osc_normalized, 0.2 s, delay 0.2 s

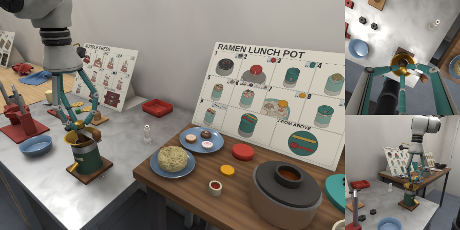R 316 46 167, -1 0 -100, -5 -100 0, 24, tips 0 -17 199, 18 9 200, -15 9 200. Camera 85 -437 441, 72 51 -47, 58 -81 0

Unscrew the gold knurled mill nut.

[0.002, -0.005, 0.004, -0.012, -0.003, -0.667, 0.59, 0.000, -0.016, 0.000, -0.009, -0.004, 0.000, -0.003, -0.004, 0.000]
